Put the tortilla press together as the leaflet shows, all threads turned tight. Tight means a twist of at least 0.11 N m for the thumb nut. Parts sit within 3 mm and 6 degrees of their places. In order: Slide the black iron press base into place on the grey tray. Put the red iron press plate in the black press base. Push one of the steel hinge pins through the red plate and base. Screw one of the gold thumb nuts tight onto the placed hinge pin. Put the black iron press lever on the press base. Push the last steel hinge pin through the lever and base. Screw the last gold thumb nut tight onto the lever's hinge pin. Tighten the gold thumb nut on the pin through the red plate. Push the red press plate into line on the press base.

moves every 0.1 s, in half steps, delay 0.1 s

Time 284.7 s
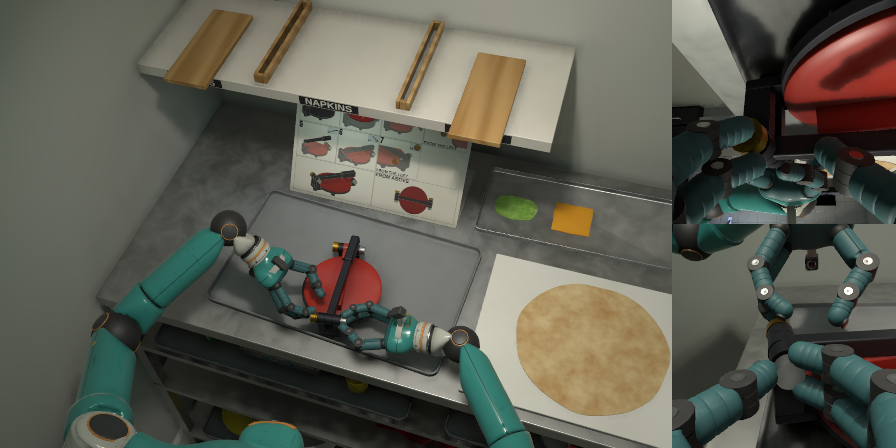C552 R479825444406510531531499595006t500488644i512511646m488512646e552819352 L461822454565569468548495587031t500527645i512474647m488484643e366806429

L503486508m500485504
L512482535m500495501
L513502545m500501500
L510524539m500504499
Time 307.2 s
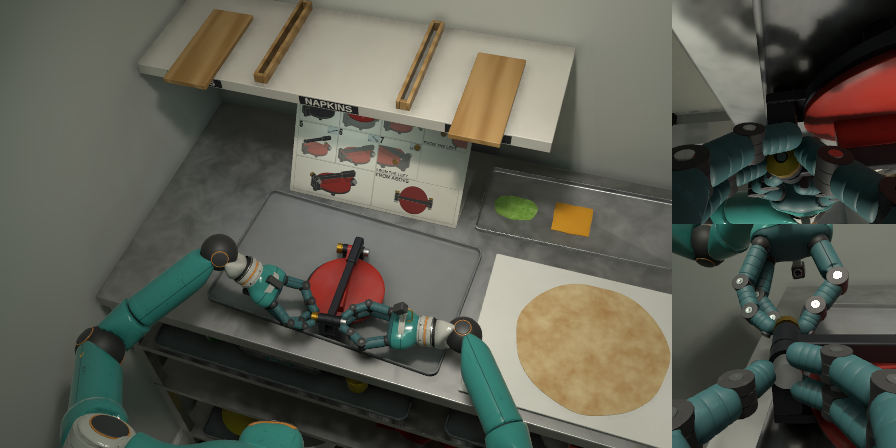C552 R479825443403510522522499598007t500487645i512510645m488511646e549817357 L460825450569570480539487591005t500515645i512502640m488484646e358810424

L498502496530500495500
Rt500519490i500497501 L498502496532500495500
L495502494532500495500
L495502494530500495500
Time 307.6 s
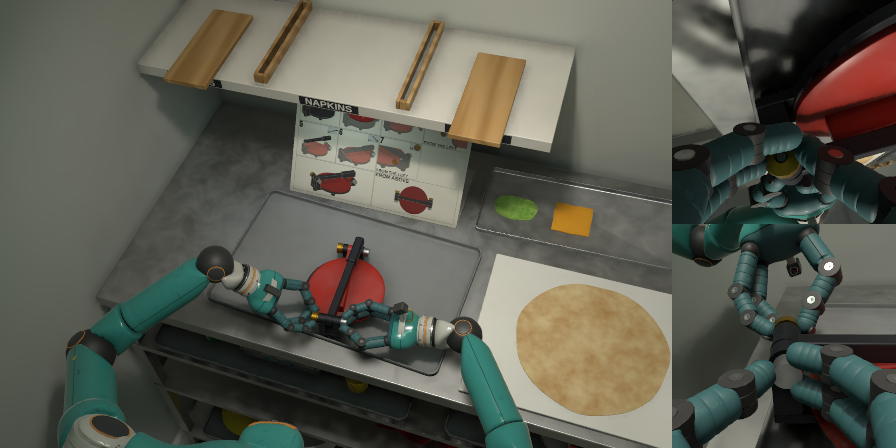C552 R479825443403510522522499598007t500487645i512510645m488511646e550817357 L460825450572570497538465585005t500515645i512502640m488484646e353811422

L498504496518500496500
L498504496506500499500
hold
hold
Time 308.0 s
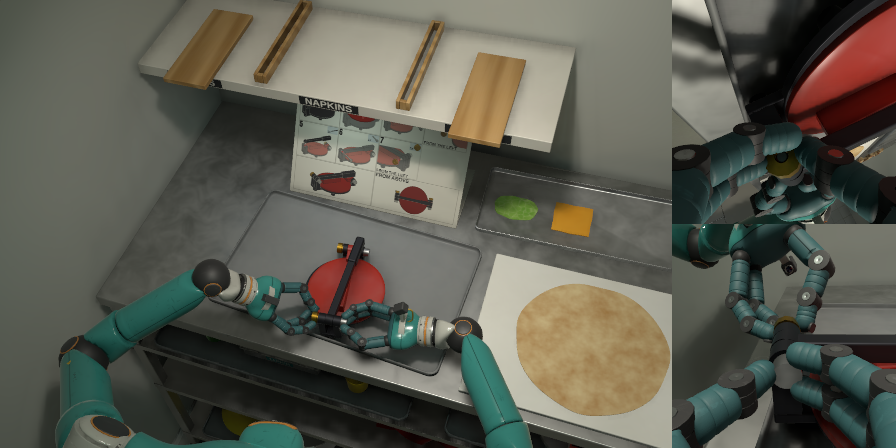C552 R479825443403510522522499597007t500487645i512510645m488511646e550817357 L460825450573568505537455581005t500515645i512502640m488484646e351811420

Lt500490496m500510497
L496502496498500500500t500501500m500501500
Lt500501500i500498500m500499500
L498502498494500501500t500502499i500497500m500497500
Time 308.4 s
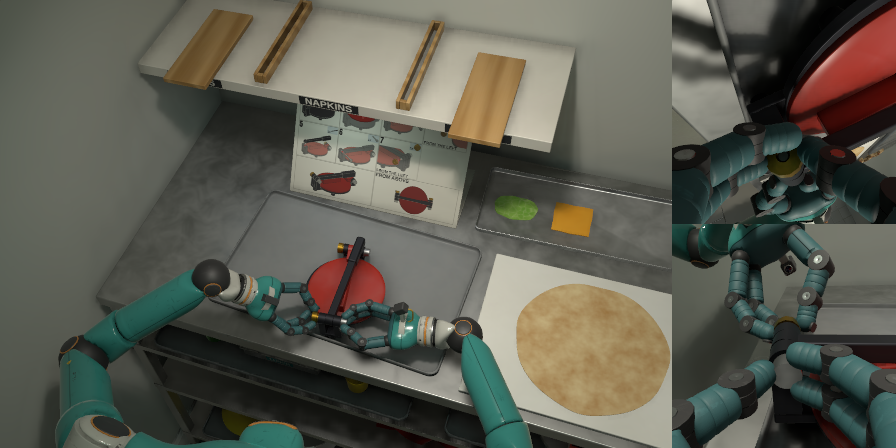C552 R479825443403510522522499597007t500487645i512510645m488511646e550817357 L459825450573568504537455581009t500518646i512501640m488484646e351811420

L498500502482500504500t500502499i500495501m500495500
L500498504472500505500t500503499i500488503m500495500
L500500504466500505500t500504500i500485505m500497500
L498500504466500505500t500503500i500485505
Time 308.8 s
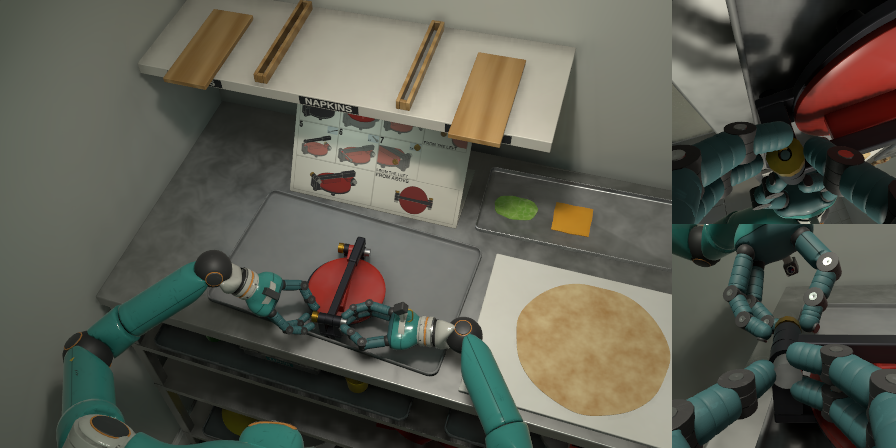C552 R479825443403510522522499597007t500487645i512510645m488511646e550817357 L459825450571570491538472588019t500522645i512492642m488479646e354810423

L498500504466502505500t500501500i500488504
L500500504466502505500
L500502504467500507500i500495501
L500502502467500507500
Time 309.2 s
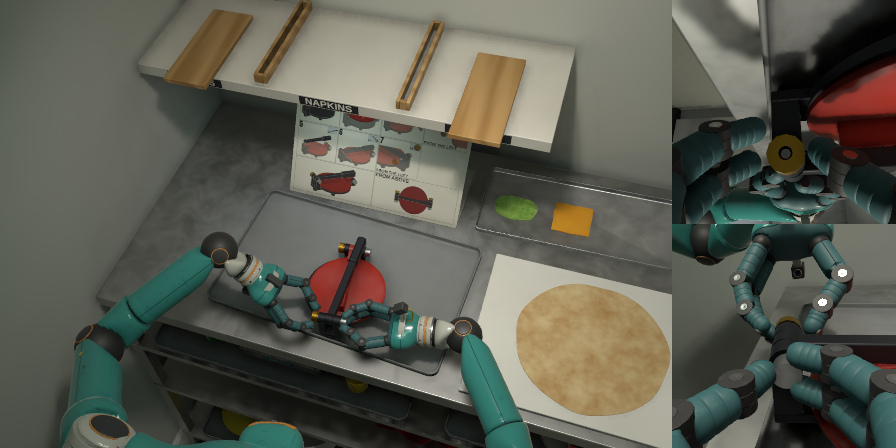C552 R479825444403510522522499597007t500487645i512510645m488511646e550817357 L459825450567569473540498592026t500523645i512480646m488479646e360809426

L500500502466500505500
L498502504466500505500
L498502504466500505500
L500502504466500505500
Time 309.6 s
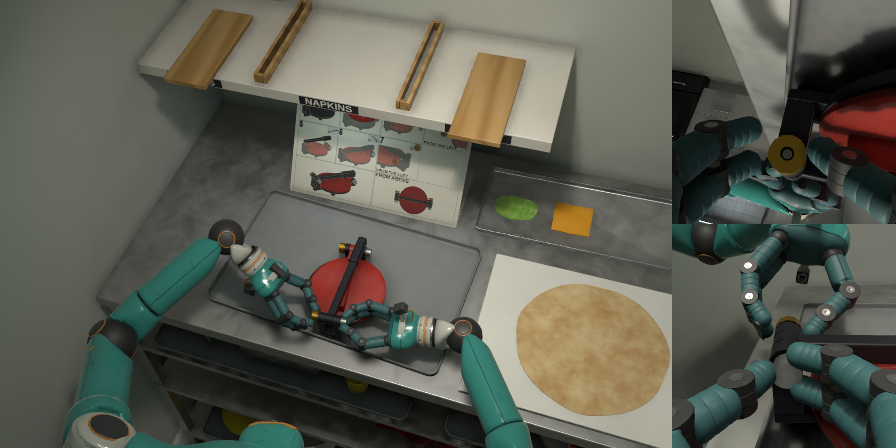C552 R479825444403510522523499597007t500487645i512510645m488511646e550817357 L459825450564562455539523589027t500523645i512479646m488479646e366808428

L500502504466500505500
L500502502467500507500t500497500i500503500m500504500
L500502502465500508500t500490500i500510500m500510500
L500502502464500506500t500495499i500504499m500504499
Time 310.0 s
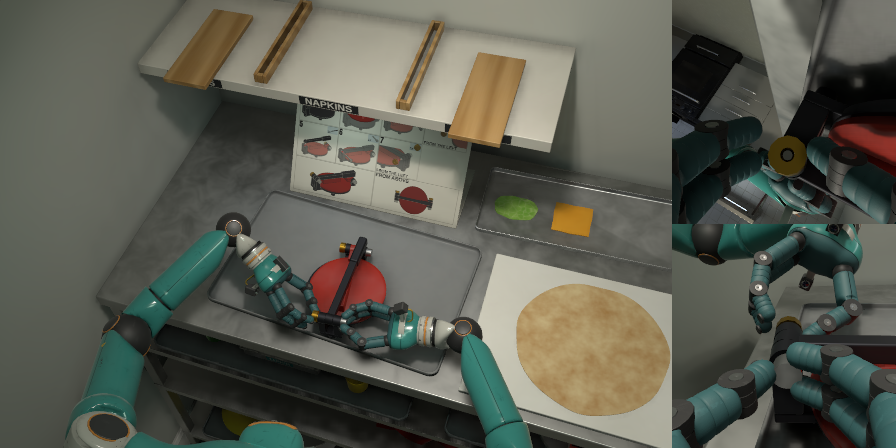C552 R479825444403510523523499597007t500487645i512510645m488511646e550817357 L459825450561551440537548579022t500521645i512481646m488482646e374808430

L498502502t500489496i500508497m500508497
Lt500482491i500511495m500512494
L498500498t500480491i500512495m500514494
L498500498504500500500t500479491i500511496m500516494
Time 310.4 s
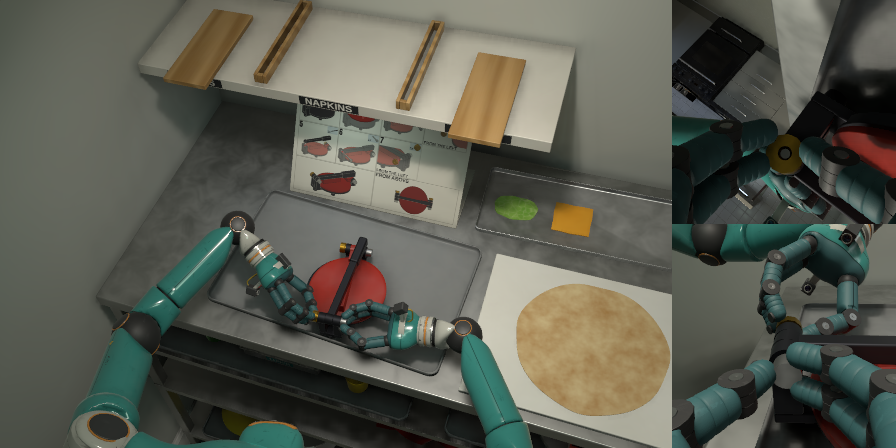C552 R479825444403510522522499597007t500487645i512510645m488511646e550817357 L460825450561547436537555575011t500517644i512493642m488485645e376808430

L498498498514500499500
L498498496524500496500m500517493
L497498494530502495500i500502500m500519493
L501498494533502493500t500485493i500502500
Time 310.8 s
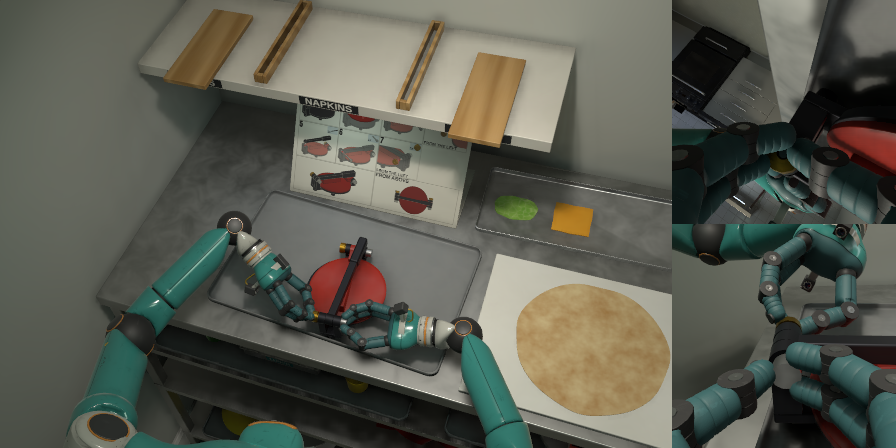C552 R480825443403510522522499597007t500487645i512509645m488511645e550817356 L459825450562554443538543582002t500511642i512499640m488485646e372808429

Rt500521489 L501498494533500493500i500502500e465498496
L501498494531500493500t500484493i500502500
L502498496520502496500i500502499m500518493
Lt500483492
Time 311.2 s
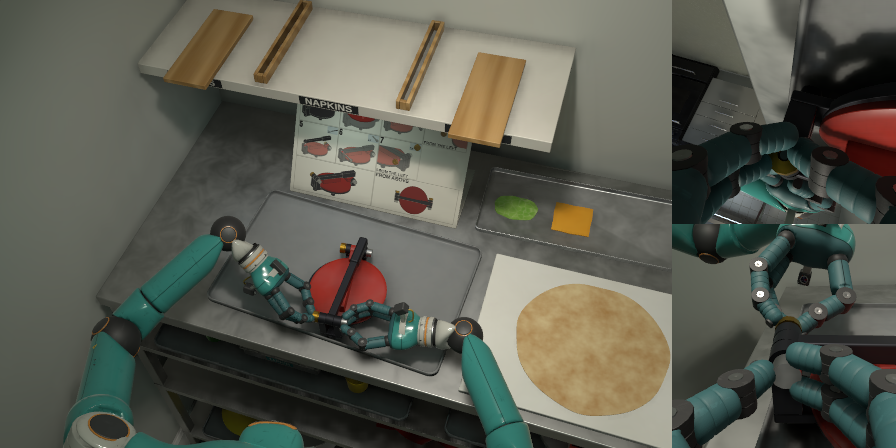C552 R480825443403510522522499597007t500487645i512509645m488511645e550817356 L459825450564562455539524589001t500511643i512500641m488486645e366807428

Li500502499m500518493
hold
L502500496504502498500t500484492i500501500m500517494
L502500496514502497500
L502500496524500496500t500485493
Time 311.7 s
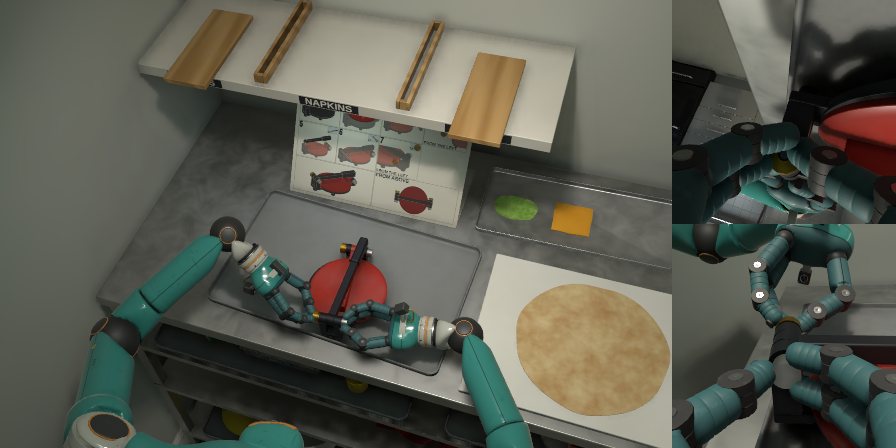C552 R480825443403510522522499597007t500487645i512509645m488511645e550817356 L459825450564564458539520590000t500511643i512500641m488486646e365808428

L501500494529500493500m500516494
L501500494533502493500t500486494i500500501m500516495
L501500494536502494500m500514496
L501500494532502495500t500487494i500499501
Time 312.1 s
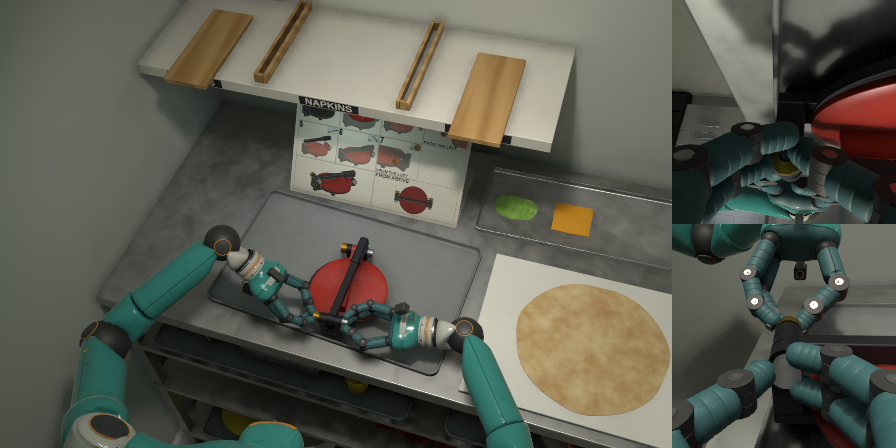C552 R480825443403510523523499597007t500487645i512509645m488511645e550817356 L459825450567569474539497592001t500511644i512500641m488487646e360808426

L502500496520502496500t500488494i500498501m500512496
Lt500490495i500497501m500510497
Lt500492497i500496502m500508498
Rt500522488 L502502498502500498500t500493497i500496502m500507498
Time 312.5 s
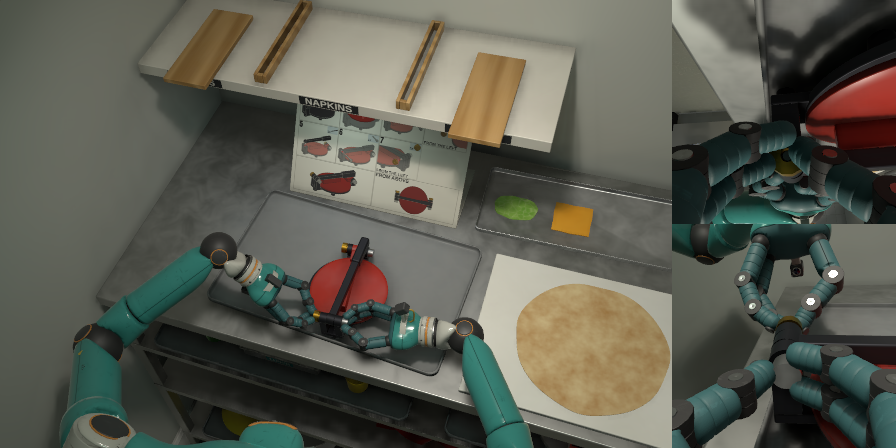C552 R480825443403510523523499597007t500487645i512510645m488511645e550817356 L459825450568570479539489591002t500512645i512497643m488488646e358808425

Lt500494497
Li500497501m500506498
Lm500506499
Lt500494498m500505499
Lt500493497i500500499m500506499
Lt500492496m500507498
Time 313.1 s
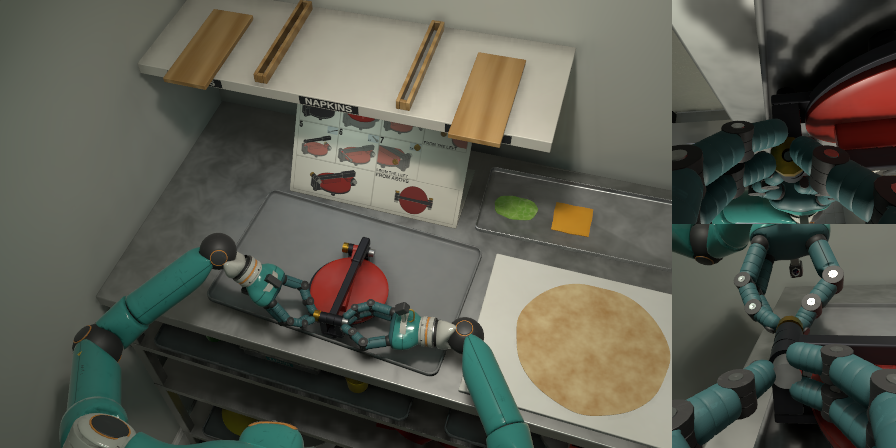C552 R480825444403510523523499597007t500487645i512510645m488511645e550817356 L459825450569570479539489591004t500512645i512494644m488488646e358809425

L502500496502502500500t500491496i500502499
hold
Lt500493497i500501500m500505498
Lt500498499i500499500m500501500
Lt500501500i500498500m500499500
Lt500502500i500496500m500497500
Lt500504500i500495500m500496500
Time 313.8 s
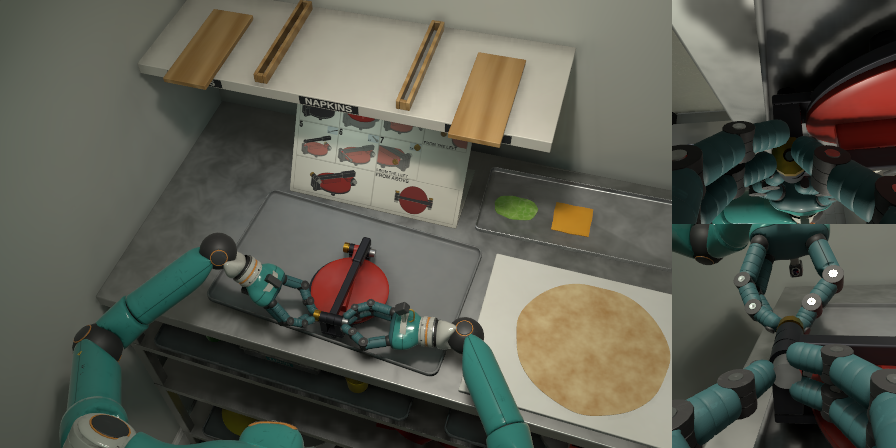C552 R480825444403510523523499597007t500487645i512510645m488511645e550817356 L459825450568570479539489591006t500514645i512494643m488488646e358809425

Lt500505500i500494501m500495500
Lt500513501i500486503m500490501
Lt500515501i500486503m500491501
Lt500517502m500493501
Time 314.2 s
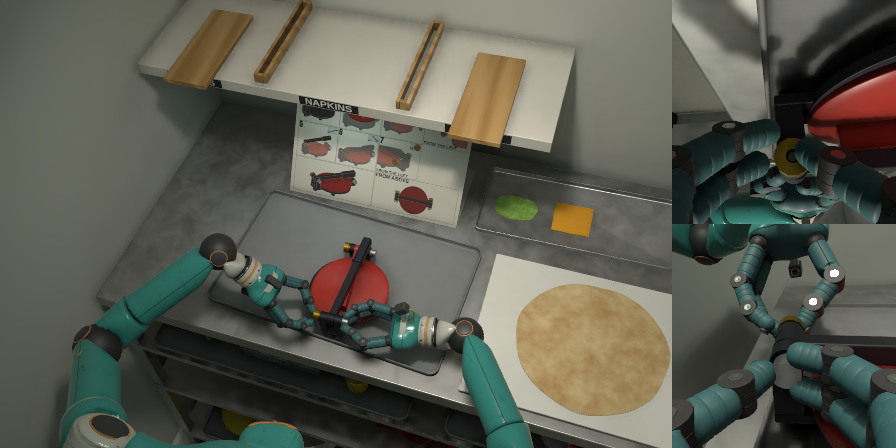C552 R480825444403510523523499597007t500487645i512510645m488511645e550817356 L459825450568570479539489591017t500517644i512485645m488481646e358809425

Lt500515502i500493501m500496500
Lt500505501
R492500501500500500500 Lt500497500
R492500501500502500500 Lt500494500
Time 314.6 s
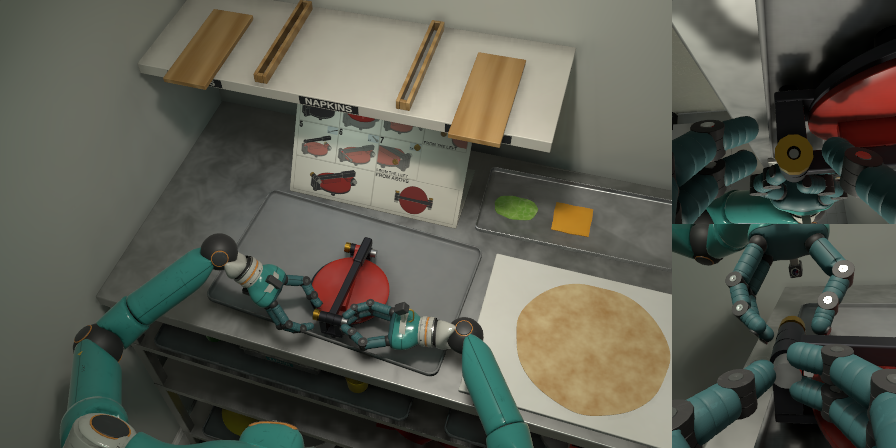C552 R480825444403510523523499597007t500487645i512510645m488511645e550818356 L459825450568570479540488591039t500532646i512476646m488476646e358809425

R492498501500506498500t500523487i500496501
R494498501500508498500
R494500501500506498500
R494500501500504498500
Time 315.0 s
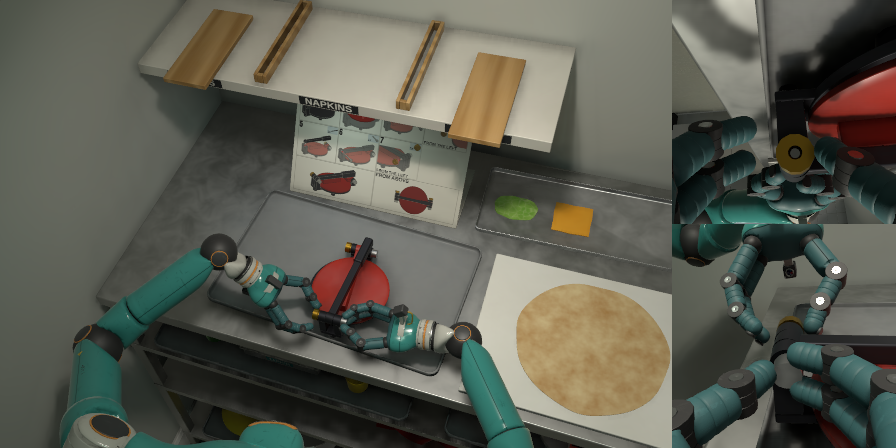C552 R480825443405510529529500596007t500487645i512510645m488511645e551819353 L459825450568570479540488591034t500527646i512476646m488475646e358809425

hold
R494500503500500500500
Rm500485493 Lt500498499
hold
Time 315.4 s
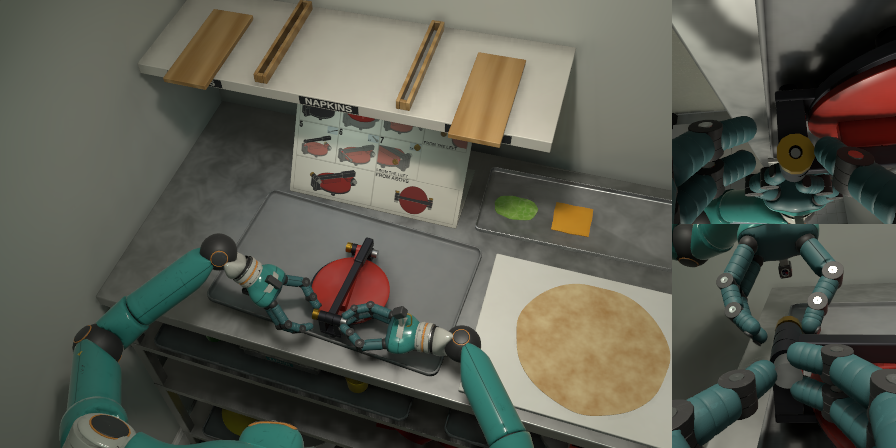C552 R479825443405510530531500595006t500487645i512510645m488511646e551819352 L459825450568570479540488591035t500527646i512476646m488475646e358809425

hold
Lt500498500
L498502500
Lt500497500
L498502500
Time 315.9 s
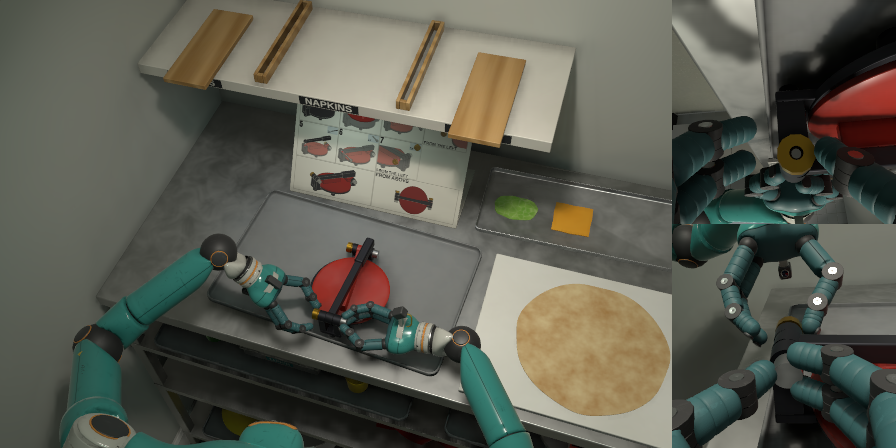C552 R479825443405510530531500595006t500487645i512510645m488511646e551819352 L459825450568570480540488591034t500527646i512476646m488475646e358809425

hold
hold
L500502502498504500500
L502502504498510500500t500494498i500503499m500503499
L505500506496516502500t500489497i500507499m500507499
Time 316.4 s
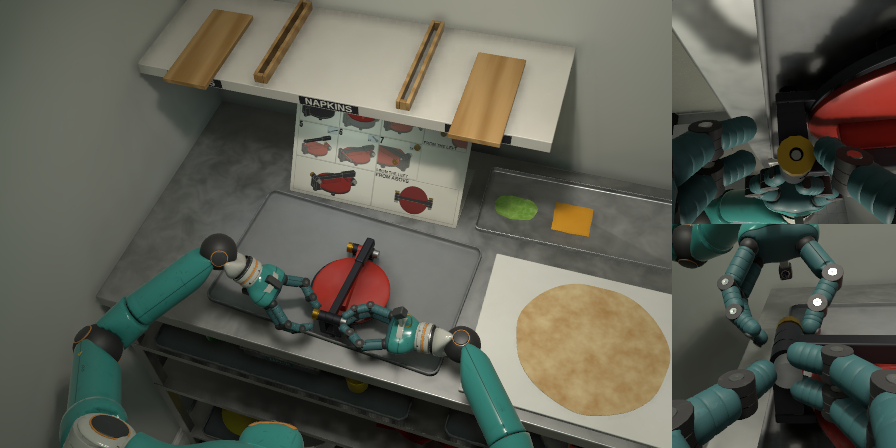C552 R479825443405510531531500595006t500487645i512510645m488511646e551819352 L459825450568570477542489590034t500526646i512476646m488475646e359809426

L507500507494520503500t500485495i500510497m500511497
L507500507492520503500t500488496i500508498m500508498
L504498504486518505500t500503501i500496501m500496501
L502498502479510508500t500507502
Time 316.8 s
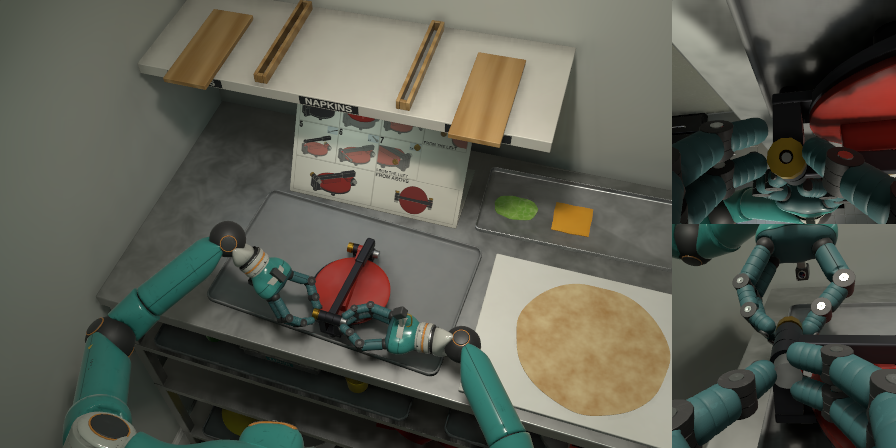C552 R479825443405510530531500595006t500487645i512510645m488511646e551819352 L460825452562570465554495584017t500518643i512484644m488484644e367806429

L502500500473504511500t500508503m500493502
L500502502471500511500t500504502i500497501m500497501
L500500504471500511500t500500501
L500502504469500513500t500498499
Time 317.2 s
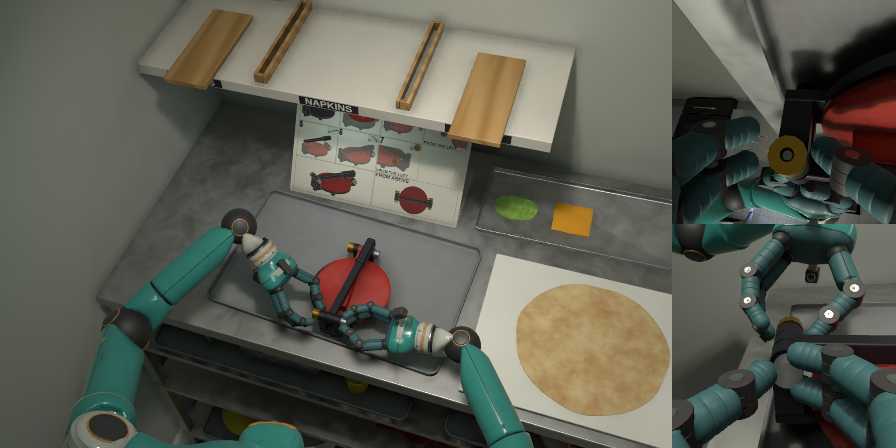C552 R479825443405510531531500595007t500487645i512510645m488511646e551819352 L461825451555566449556516581032t500526646i512477646m488477646e375804432

L500502504469500513500t500498499
R496500502 L500502504469500511500
L500502502471500511500
L500502502477500508500
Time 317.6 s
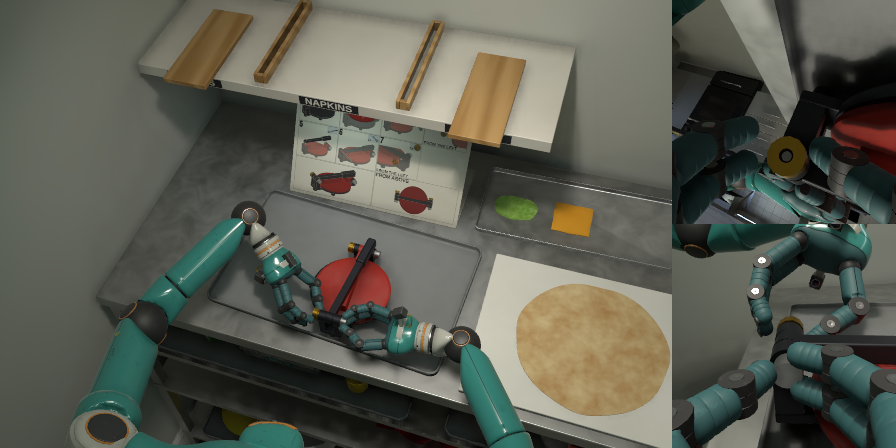C552 R479825443405510531531500595007t500487645i512510645m488511646e551819352 L461825451550556434553540574030t500524645i512477646m488477647e384802433

L500500502484500506500
L500502502490498505500
hold
L500500500500500500500
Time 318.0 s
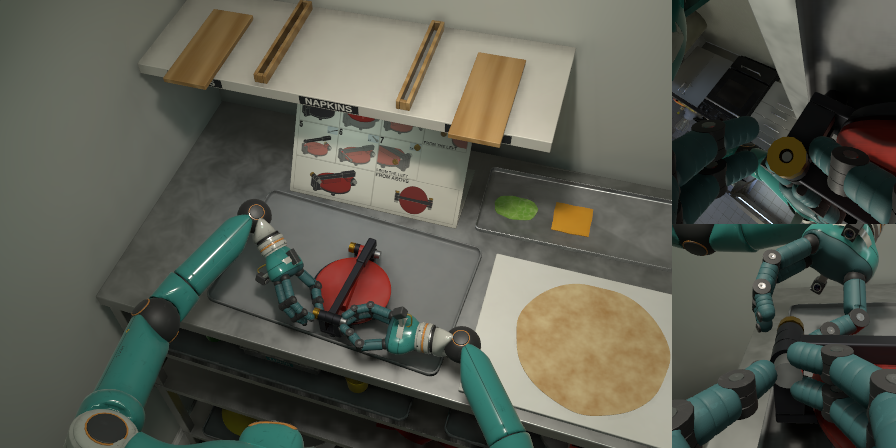C552 R479825443405510531531500595007t500487645i512510645m488511646e551819352 L461825451548551428551551570030t500524645i512477646m488477647e387801433

hold
hold
L498500502t500496499i500503499m500503499
L498500504t500497500i500503500m500503500
Lt500489500i500511500m500511500
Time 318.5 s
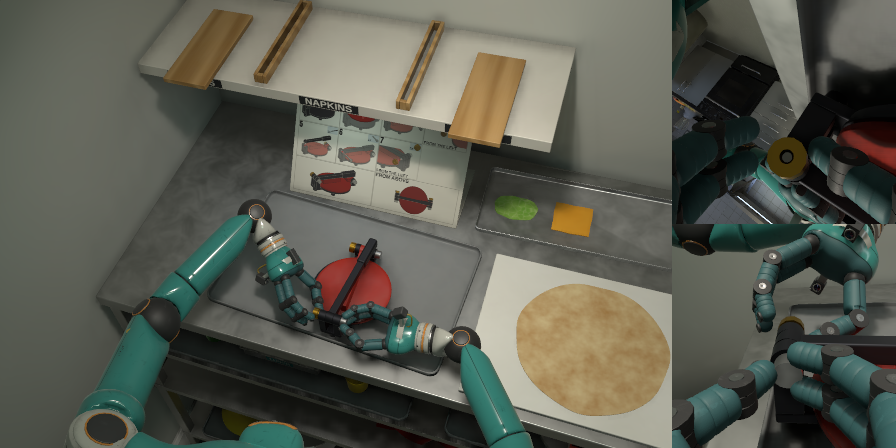C552 R479825443405510531531500595007t500487645i512510645m488511646e551819352 L461825452548551428551550570026t500522645i512479646m488478646e387801433

Rt500522488m500486494 Lt500495498i500504499m500504499
L500500500t500487495i500509497m500509497
Lt500481490i500511494m500512494
Lt500481491i500511495m500513494
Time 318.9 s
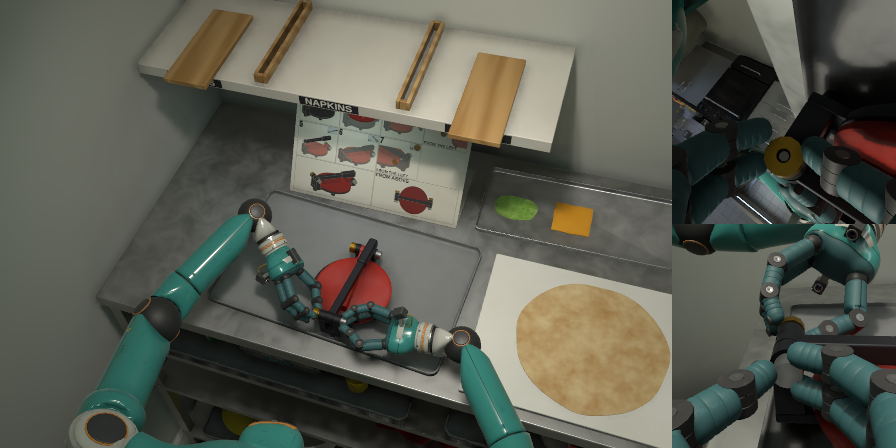C552 R479825443405510531531500595007t500487645i512510645m488511646e551819352 L461826452547551429551550570015t500518644i512488644m488483645e388801433

Lt500479491i500510496m500516494
Li500506499
L498498498502500498500
Lt500481492m500517494
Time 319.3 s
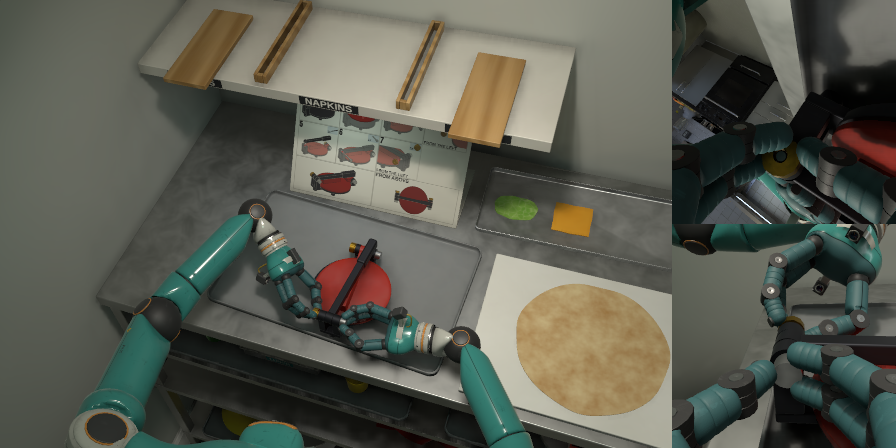C552 R479825443405510530530500595007t500487645i512510645m488511646e551819352 L461826452548552429551550570009t500516644i512497641m488483646e387801433

L498498498502500500500
Rt500521488m500487494 Lt500482492m500518493
L498498498502502498500
L498496498512502495500
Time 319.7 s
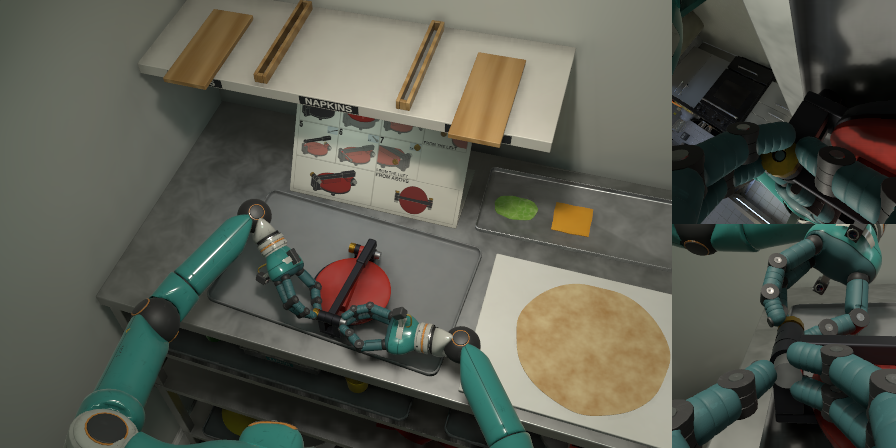C552 R479825443405510530530500595007t500487645i512510645m488511646e551819352 L461826452548552429551548571008t500515644i512498641m488482646e387801433

L498496496521500492500
L498496496527500489500t500480491i500502499m500520492e457504496
L498498496529500489500
L498498496529500489500
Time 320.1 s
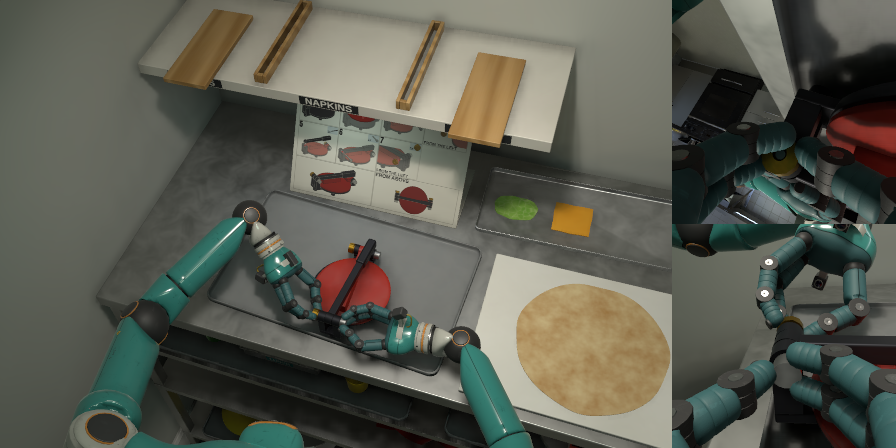C552 R479825443405510530530500595007t500487645i512510645m488511646e551819352 L461825452552561440554530578006t500514644i512499640m488483646e379802433

L498498496527502489500
L498498496517502492500
hold
hold
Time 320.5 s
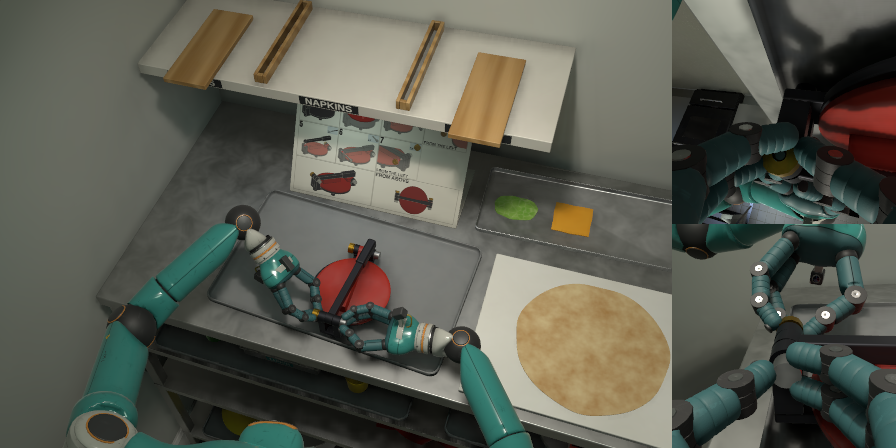C552 R479825443405510530530500595007t500487645i512510645m488511646e551819352 L461825452555566448556517581006t500514644i512500640m488483645e375803432

L498500498512500495500
L498500496523500492500
L496498496527500489500
L496498496529500489500
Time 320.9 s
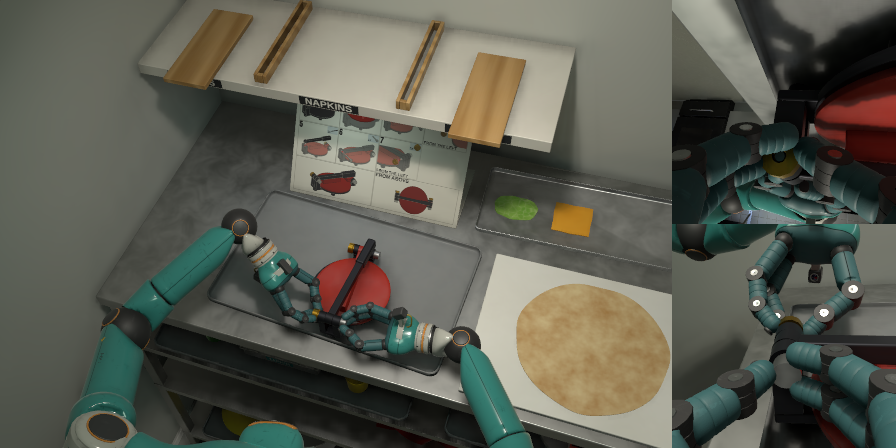C552 R479825443405510530530500595007t500487645i512510645m488511646e551819352 L461825452559569457556503583006t500514644i512500640m488483645e370805430

L498498496531502489500
L498498496529502489500
L498500496517500492500
hold
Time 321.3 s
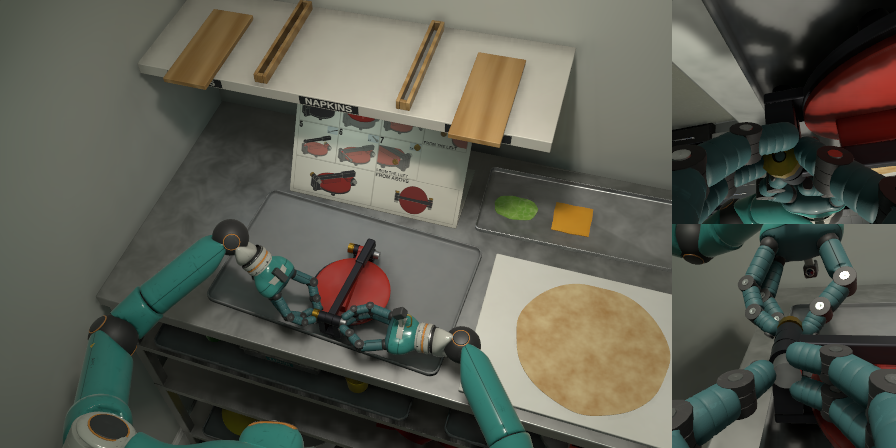C552 R479825443405510530530500595007t500487645i512510645m488511646e551819352 L461825452563571471556484581006t500514644i512500640m488483645e365807428

hold
L498500496512502495500
L498500496521502492500
L495500494527500489500e469504489
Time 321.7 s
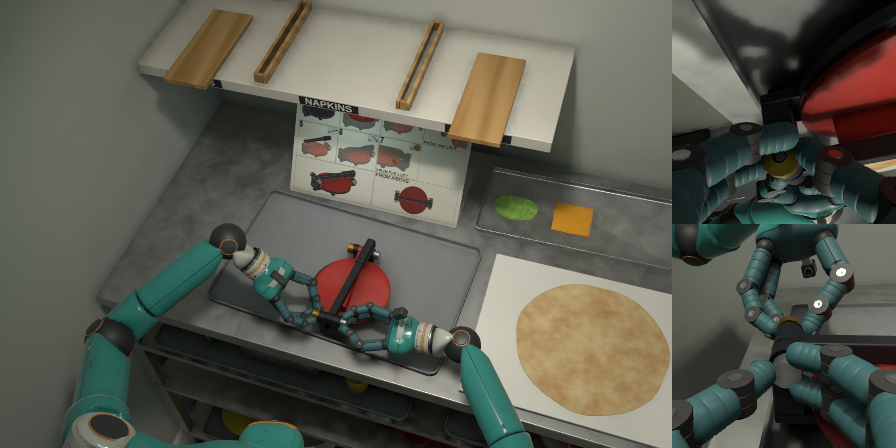C552 R479825443405510530530500595007t500487645i512510645m488511646e551819352 L461825452566571476556476579006t500514644i512500640m488483645e362808427

L495500494529500489500
L495500494529502489500
L497500494527502489500
hold
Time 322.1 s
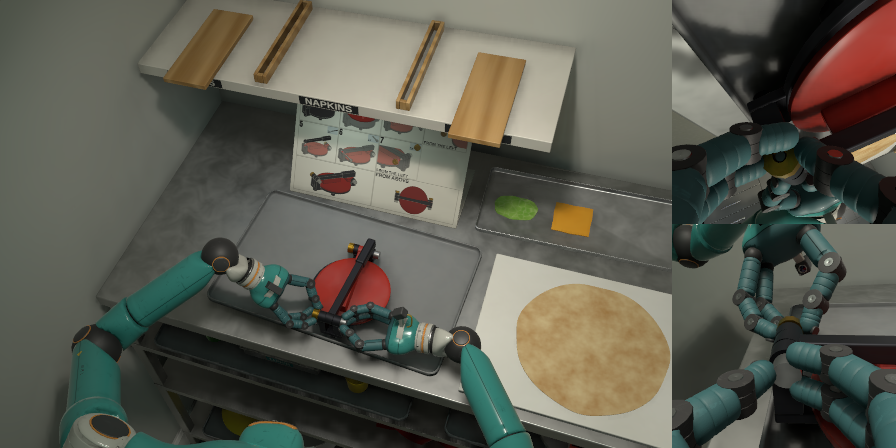C552 R479825443405510530530500595007t500487645i512510645m488511646e551819352 L461825452571569491553455572006t500515644i512500640m488483645e356809424

L496500496506500497500
hold
L498502496
Lt500486493m500515495
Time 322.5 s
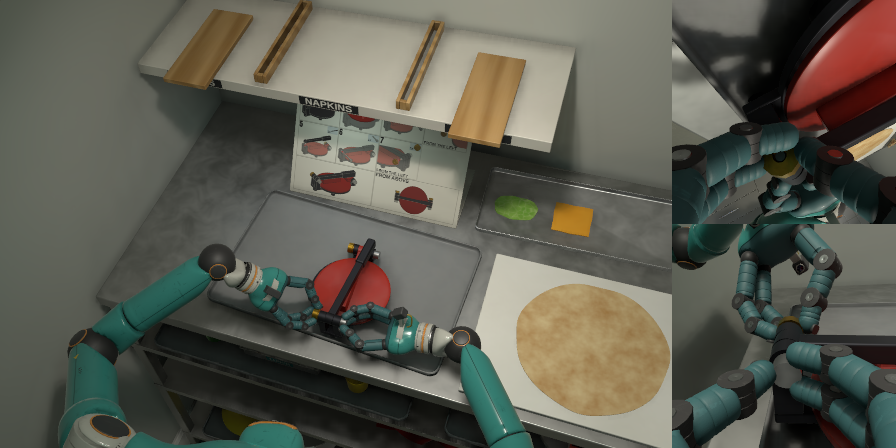C552 R479825443405510530530500595007t500487645i512510645m488511646e551819352 L461825452572569493552453571006t500515644i512500640m488483645e355810423

Lt500495498m500505499
L498502496498502500500t500501500i500499500m500499500
Lt500502500i500498500m500498500
L498500498496500502500t500502500i500496501m500496500
L500500500483500508500t500503500i500495501m500495500
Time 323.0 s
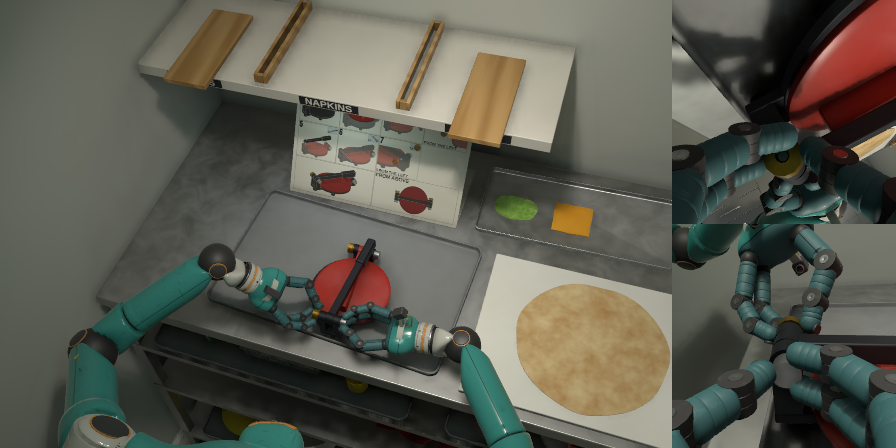C552 R479825443405510530530500595007t500487645i512510645m488511646e551819352 L461825452572569491553455572012t500519645i512498640m488482645e356810424

L500500502471500511500t500504500i500487504m500496501
L500500504465500514500t500504500i500485505m500499501
L500502504465500514500i500486505m500500501
L500502504465500514500i500490503
